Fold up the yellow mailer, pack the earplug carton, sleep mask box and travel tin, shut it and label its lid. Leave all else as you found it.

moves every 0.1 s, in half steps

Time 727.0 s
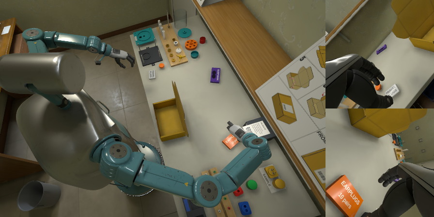C562 R562718323532591525439500579082t515498624i521595626m504595625e508656255 L415696430514599501401514492037t515479624i522428625m505428625e315633428

R503562500e501522524
R502590503
R502592503
R500578500
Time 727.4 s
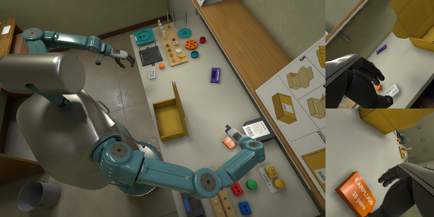C562 R563734323532591525439500579082t515498624i521595626m504595625e508663262 L415696430514599501401514492037t515479624i522428625m505428625e315633428

R499556498
R500534500
hold
hold
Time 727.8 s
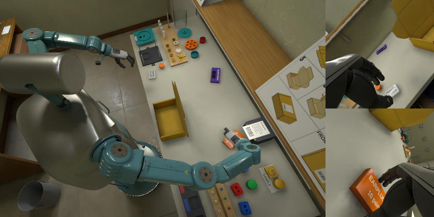C562 R563742323532591525439500579082t515498624i521595626m504595625e507668268 L415696430514599501401514492037t515479624i522428625m505428625e315633428

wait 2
R500500500
Rt500502500i500498500m500497500
Rt500505500i500496500m500495500
Ri500496500m500495500
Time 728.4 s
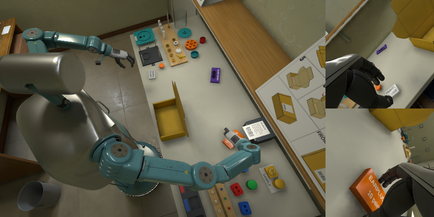C562 R563742323532591525439500579076t515501625i521592626m504592625e507668267 L415696430514599501401514492037t515479624i522428625m505428625e315633428

Rt500504500i500496500m500495500
Rt500504500i500496500m500495500
Rt500504500i500496500m500495500
Rt500504500i500496500m500495500
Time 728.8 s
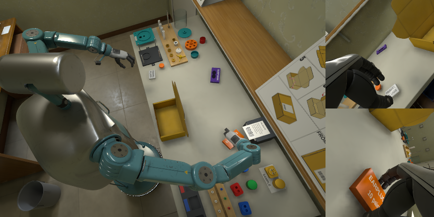C562 R563742323532591525439500579066t515506625i521587626m504586625e507668267 L415696430514599501401514492037t515479624i522428625m505428625e315633428

Rt500504500i500496500m500495500
Rt500504500i500496500m500495500
Rt500504500i500496500m500495500
Rt500499500i500496500m499500500
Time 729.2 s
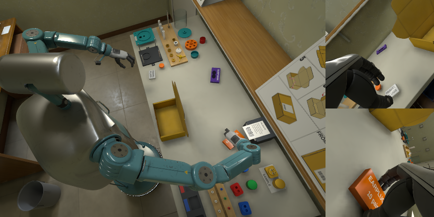C562 R563742323532591525439500579058t516509625i521583626m504581625e507668267 L415696430514599501401514492037t515479624i522428625m505428625e315633428

Ri500495500m500501500
Ri500495500
Rt500502500i500499500m500499500
Rt500508500i500498500m500497500
Rt500513499i500496499m500496499
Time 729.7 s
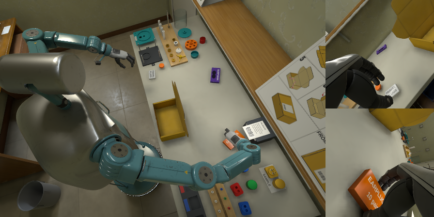C562 R563742323532591525439500579058t515508625i521580626m504581625e507668267 L415696430514599501401514492037t515479624i522428625m505428625e315633428

Rt501513499i500493499m500496499
Rt501513499i500491499m500495499
Rm500494499
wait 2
R488478497
R472458494
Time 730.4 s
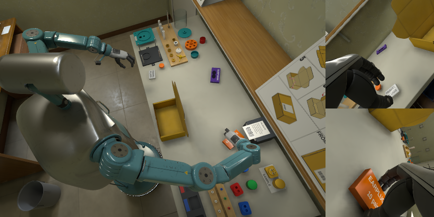C562 R562741323532591525439500579055t516510624i521580625m504580625e507667265 L415696431514599501401514492037t515479624i522428625m505428625e315633428

R457442487
R443438486
R443426488e491438423
R447420493
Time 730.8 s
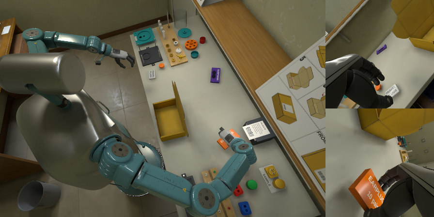C562 R552727320533591524439501579055t516510624i521580625m504580625e505656247 L415696430514599501401514492037t515479624i522428625m505428625e315633428

R445416504501496502500
R438418515
R431424528501494502500
R424432539501492502500
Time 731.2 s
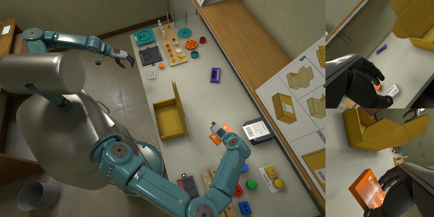C562 R539710323532591525437500578055t516510624i521580625m504580625e502647238 L415696430514599501401514492037t515479624i522428625m505428625e315633428

R421434546500490500500
R427440543500492500500
R454462528
hold
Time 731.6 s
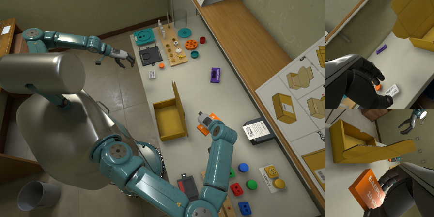C562 R525699331531591527434501575055t516510624i521580625m504580625e502644237 L415696430514599501401514492037t515479624i522428625m505428625e315633428

R498500501501498502500
hold
R500500500
B500501497
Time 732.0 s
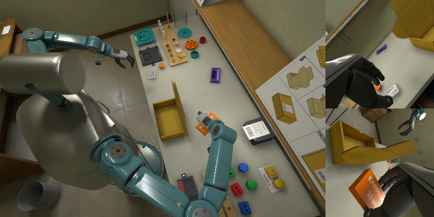C562 R525699331530591528433500574055t516510624i521580625m504580625e502644237 L415696430514599501401514492037t515479624i522428625m505428625e315633428

B499505487
B499510473
B499514460
B498518449
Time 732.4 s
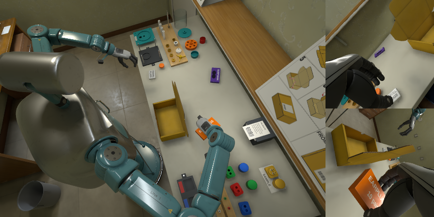C562 R523699323532591525439500579055t516510624i521580625m504580625e493644231 L421696430514599500401514499037t515479624i522428625m505428625e321633435

B498522440
B498524433
B498526428
B498526427
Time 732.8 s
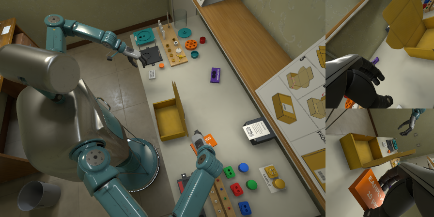C562 R515699303537591518456500590055t516510624i521580625m504580625e468644218 L436696428513599498403514519037t515479624i522428625m505428625e339633453

B499525428
R500500500498500501500 B499524432
B498522439
B498518449
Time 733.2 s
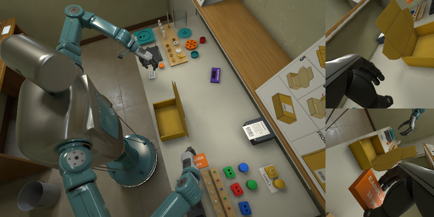C562 R503699284539591510475500597055t516510624i521580625m504580625e439644211 L452696422513599495409514539037t515479624i522428625m505428625e362633467

B499514460
B499510472
B499505486
hold
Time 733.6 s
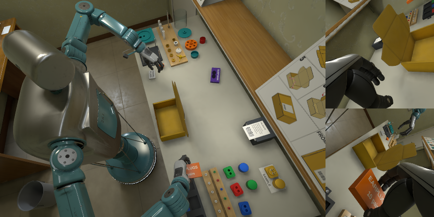C562 R496699276540591506484500599055t516510624i521580625m504580625e426644209 L458696419512599494413514547037t515479624i522428625m505428625e373633471

hold
hold
hold
hold
